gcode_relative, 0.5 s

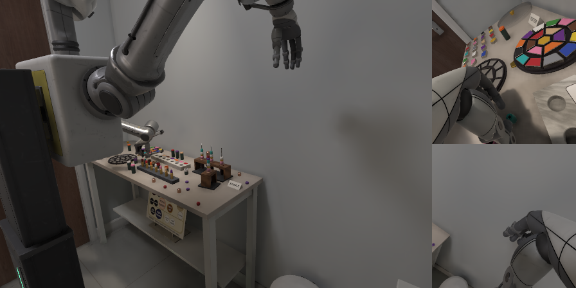R 499 -454 1338, 0 0 -100, 100 0 0, 104, tips 9 -10 133, 25 112 135, 7 113 135, -11 113 131. L 560 462 828, 0 0 -100, 10 -99 0, 10, tips 17 -32 122, 18 -70 124, 7 -47 80, -11 -43 72. Base. Camera -230 -766 1298, 75 60 -27, 62 -78 -2

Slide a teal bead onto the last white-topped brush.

T1 G91 G1 X-0.4 Y-0.3 Z0.0
T2 G91 G1 X-1.1 Y0.3 Z-23.8 A0.0 B0.0 C0.0 S10.0
